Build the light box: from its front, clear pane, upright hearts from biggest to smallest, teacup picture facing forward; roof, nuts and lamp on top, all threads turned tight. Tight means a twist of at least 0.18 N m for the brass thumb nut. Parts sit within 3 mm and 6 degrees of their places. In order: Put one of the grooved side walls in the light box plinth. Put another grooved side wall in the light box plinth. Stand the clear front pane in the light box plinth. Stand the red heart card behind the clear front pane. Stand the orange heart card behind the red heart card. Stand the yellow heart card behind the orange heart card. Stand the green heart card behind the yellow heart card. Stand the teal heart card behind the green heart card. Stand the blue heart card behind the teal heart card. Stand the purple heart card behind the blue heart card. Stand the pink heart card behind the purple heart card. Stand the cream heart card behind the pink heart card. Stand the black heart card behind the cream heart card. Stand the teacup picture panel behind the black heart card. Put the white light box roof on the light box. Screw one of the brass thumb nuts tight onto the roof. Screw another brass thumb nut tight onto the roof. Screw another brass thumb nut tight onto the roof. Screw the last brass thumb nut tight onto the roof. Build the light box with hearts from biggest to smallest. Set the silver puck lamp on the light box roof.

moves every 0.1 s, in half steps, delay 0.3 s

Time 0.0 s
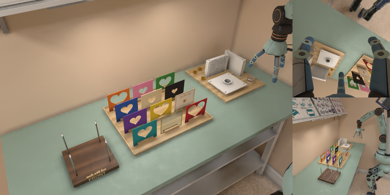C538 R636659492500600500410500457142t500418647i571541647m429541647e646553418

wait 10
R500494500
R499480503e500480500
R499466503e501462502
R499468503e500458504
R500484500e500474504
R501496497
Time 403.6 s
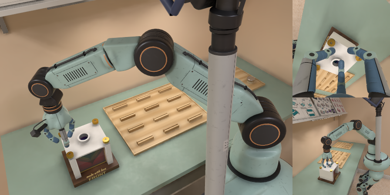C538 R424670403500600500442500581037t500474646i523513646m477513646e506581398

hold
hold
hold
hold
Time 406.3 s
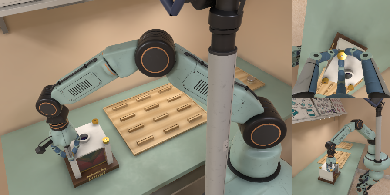C538 R428680396500600500461500592020t500483646i517508646m484510646e506580396

R500498500500550500500t500516491i473493485m519483486
R500498500498550501500t500518490i469494483m520480484
R500498500498544501500i468496482m520478483
R501498502500530500500t500518490i467497482m518476483
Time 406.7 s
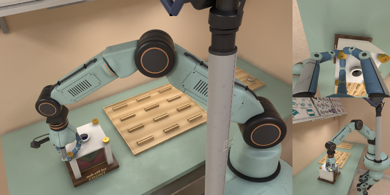C538 R428680396500600500497500600019t500484645i518503646m487513646e506580396

R501498502500520500500i467498482m518475483
R501498502500518500500i466499481m517474483
R500500500500496500500i466500482
Ri466501482m517473483
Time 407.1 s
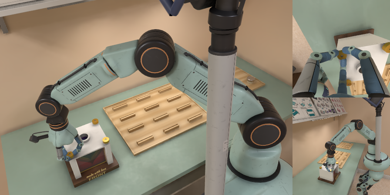C538 R428680396500600500523500597018t500484645i518501645m489514645e506580396

hold
R502500499500502500500t501518490i466501482m517473483
Rt501518489i465502481m517472482
Rt501514492i472499486m516479486
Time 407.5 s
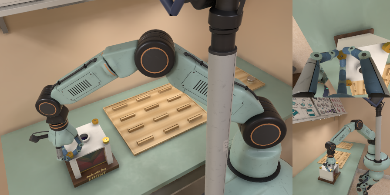C538 R428680396500600500523500597018t500484645i517502645m487513646e506580396

R502498499t500505498i491499497m505493497
Rt500499500i501500500m499500500
R500496500t500497500i502502500m497501500
R500492500t500495500i503503500m495502500
R503474501500500500500t500492500i505507500m492501500
R508454505500496500500t500493501i505508500m492500500
R526448514500482500500i502509501m494499501
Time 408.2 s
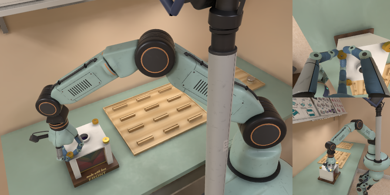C538 R428680396500600500523500597023t500482645i520502646m486515646e506580396

R548454525500462500500i500505501m497498501
R568470539500436500500
R581488547502416499500i499501500m500499500
R588508548502408499500
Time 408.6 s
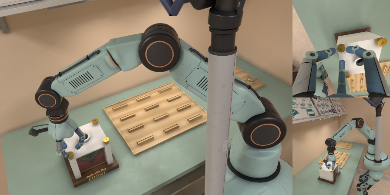C538 R430672397500600500517500599036t500475646i524510646m478515646e510575396

R586524547501412497500
R570530540501432497500
R551526528499456498500
R526514514500478500500
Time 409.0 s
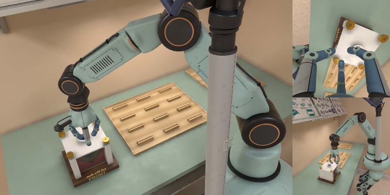C538 R450670408499600500454500589036t500474646i523513647m477513647e525562402

R508504504
hold
hold
hold
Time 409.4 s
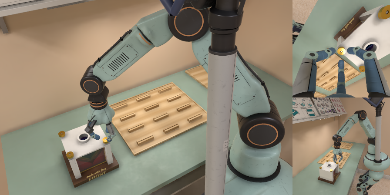C538 R459674413499600500431500572036t500474646i523513647m477513647e528560404

hold
hold
R498512501
R499524503
R499530503
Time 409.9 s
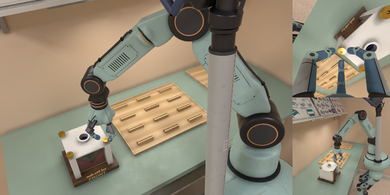C538 R459674413499600500431500572036t500474646i523513647m477513647e528560404

R498526501
hold
R500504500
R500500500
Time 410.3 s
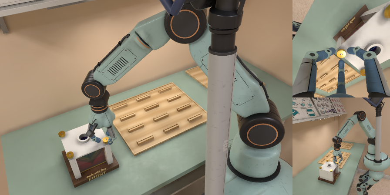C538 R458679413499600500431500572036t500474646i523513647m477513647e526562405

hold
Rt500504500i495498500m504497500
hold
R501500497500502500500t500504500i495497500m504497500
R501500497500504500500t500504500i495497500m505498500
R500500500500506500500t500504500i496497500m505498500
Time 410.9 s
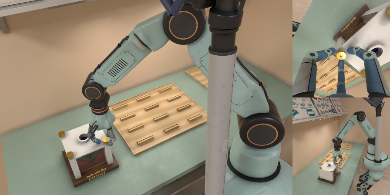C538 R458680413499600500431500572033t500476646i521513647m479512647e525562405

R500500500500514500500t500504500i495497500m505498500
R500500500500524500500t500504501i499500500m500500499
R500500500500536500500t500501500i497499499m503498499
R500500500500546500500t500508496i487493493m513492493
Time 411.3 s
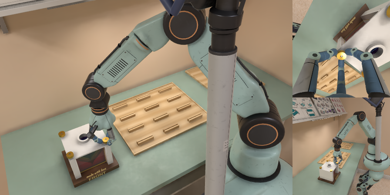C538 R459680413499600500434500575023t500481646i517510647m483510647e525562405

R500500500500550500500t500514492i478488487m521487488
R500500500500550500500t500515492i477489487
R500500500500550500500i477492487
R500500500500550500500t500514492i475494486m518485487
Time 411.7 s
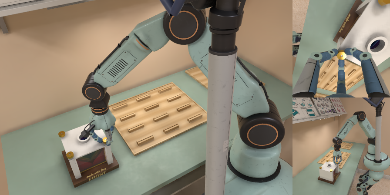C538 R459680413500600500458500591020t500482646i517507647m485510646e525562405

R500498500498550501500t500516491i472494484m519482485
R500498500498550501500t500518490i469495482m520478483
R500498500500550500500t500519490i467496481m520476482
R500498500500548500500i466498481m519474482
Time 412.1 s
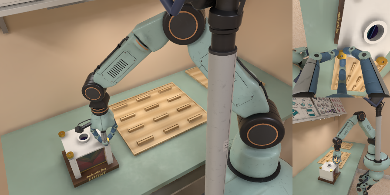C538 R459680413500600500494500600018t500484645i518503646m488513646e525563405

R501498502500536500500i466500481m518473482
R501498502500524500500
R500500500500496500500t501519489i465502481m517471482
Ri465503482m516470482
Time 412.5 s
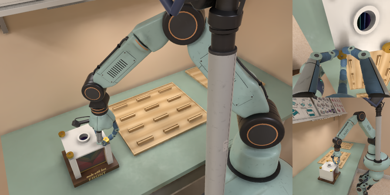C538 R458680412500600500528500596018t500485645i518501645m490515645e525563405

hold
Rt501519489i465504481m517469481
hold
Rt501515492i470504486m514473485
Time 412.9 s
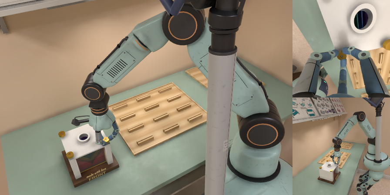C538 R458680412500600500528500596018t500484645i517502646m489514646e525563405

Rt500506497i489499496m507492496
R502498499t500499500i501500500m500501500
R502496499t500497500i502502500m498501500
R500494500t500495500i503503500m495501500
R501476502500502500500t500483501i513512500m484505500
R506454504t500482501i517515500m479505500
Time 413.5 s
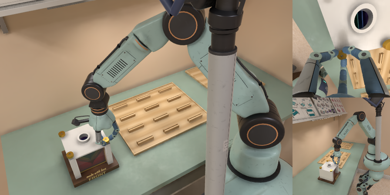C538 R459680412500600500528500596021t500483645i519501646m489516646e525563405

R526442518t500486501i512515500m484503501
R549440535500502500500i504508500m492500500
R574454556m498499500
R595472572500502500500i498500500
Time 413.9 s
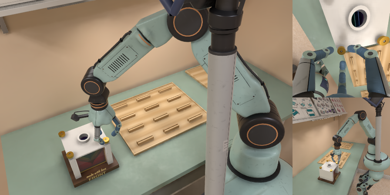C538 R460673413500600500529500596051t500467646i531513646m473519646e528560404

R606492578499504498500
R608506579
R609518581501502497500
R609524581502504499500
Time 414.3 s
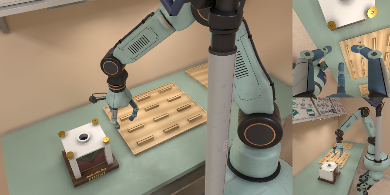C538 R477665426499600500531501595058t500464647i533518646m469519646e542552406

R609526581
R609526581501504497500
R609526581501504497500
R610526583501504497500
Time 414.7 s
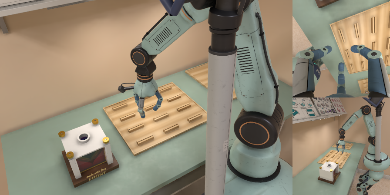C538 R503670445499600499533501594057t500464647i532518646m469518646e556548410

R609524581502504499500
R609524581502504499500
R608524579501504497500
R611524581501504497500
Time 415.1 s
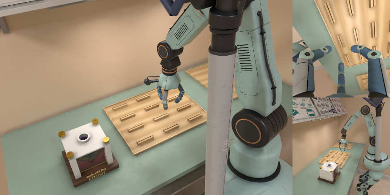C538 R527675462499600499536501593057t500464647i532518646m468518646e562548416

R612524582501504497500
R609524581501504497500
R610526583503506497500
R612526582
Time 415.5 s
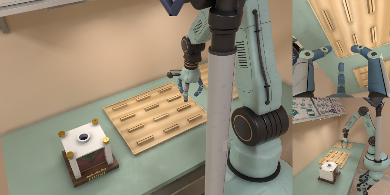C538 R547679477499600499539501592057t500464647i532518646m468518646e565550423

R612528582502504499500
R608526579502504499500
R608526579501504497500
R611526581501504497500
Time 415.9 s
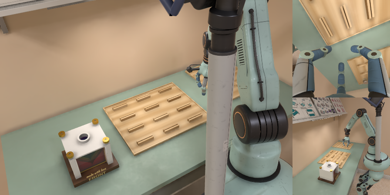C538 R571684495499600500542501591057t500464647i532518646m468518646e572556435

R609528581501504497500
R609528581502504499500
R609528581502504499500
R609526581501504497500
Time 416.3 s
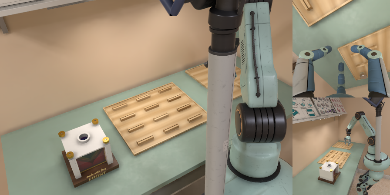C538 R594689511499600500545501589057t500464647i532518646m468518646e582566449

R611528581501504497500
R608528579502504499500
R608528579
R602526575502502499500
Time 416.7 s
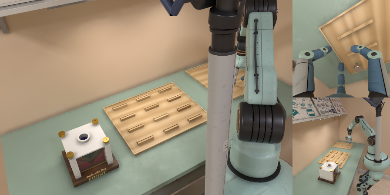C538 R620695531499600500548501588057t500464647i532518646m468518646e598585463

R582522561
R557516545501502497500
R531510525
hold
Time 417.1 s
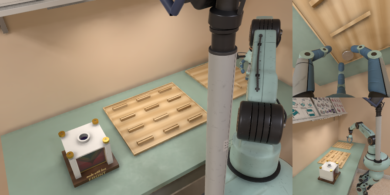C538 R642700547499600499549501587057t500464647i532518646m468518646e611610471

R501500502
hold
hold
hold
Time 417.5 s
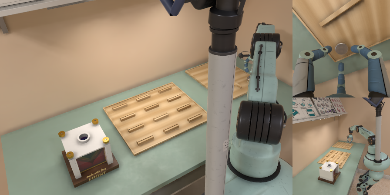C538 R646701550500600500550500587057t500464647i532518646m468518646e614619472

hold
R498518501
R496536501
R496542501
R498534501
R500520500
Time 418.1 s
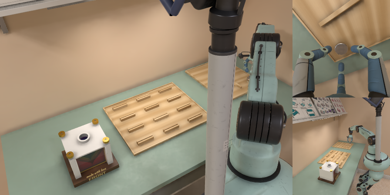C538 R646703550500600500550500587057t500464647i532518646m468518646e613619472

R500506500
hold
hold
Rt500505500i496498500m504498500
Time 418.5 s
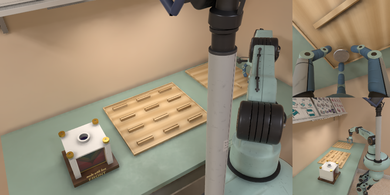C538 R645710550500600500550500587057t500464647i532518646m468518646e614624473

hold
Rt500505500i496498500m504498500
Rt500505500i496498500m504498500
Rt500505500i496498500m503498500
Rt500505500i496498500m503498500
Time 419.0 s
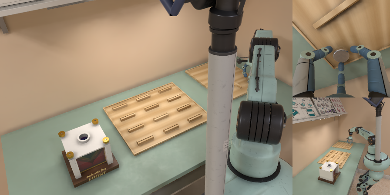C538 R645710550500600500550500587051t500467647i530517646m471517646e614624473

Rt500505500i496498500m503498500
Rt500502500i496498500m503498500
Rt500499500i496498500m499500500
Rt500504498i496498498m504497498
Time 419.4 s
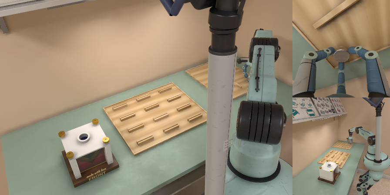C538 R645710550500600500550500587041t500473647i525514646m474515646e614624473

Rt500509496i491495496m510494496
hold
hold
Rt500508498i492495497
Rt500509497i490494496m511493496
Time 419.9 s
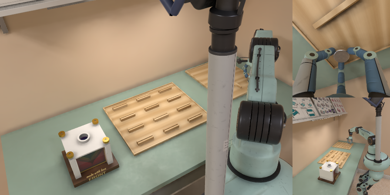C538 R645710550500600500550500587038t500475646i523513646m475514646e614624473

Rt500510497i489493495m513492495
Rt500507498i492495497m509494497
R500496500
R497472499i492496497
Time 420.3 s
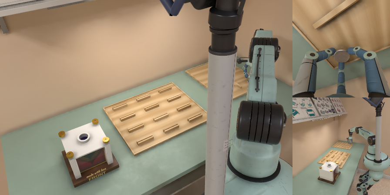C538 R645710550500600500550500587037t500475646i523513646m476515646e614624473

R494446496500498500500
R477428485500496500500
R455428472500492500500
R430436460500486500500t500508497i491495497m510493496
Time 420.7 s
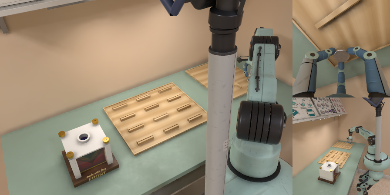C538 R645704550500600500549500587037t500475646i523513646m476515646e613618472

R412450447498482501500
R403464440498480501500t500509496i490494496m511492495
R402474436498478501500t500510496i489494495m513492495
R397482436498476501500t500511496i488493495
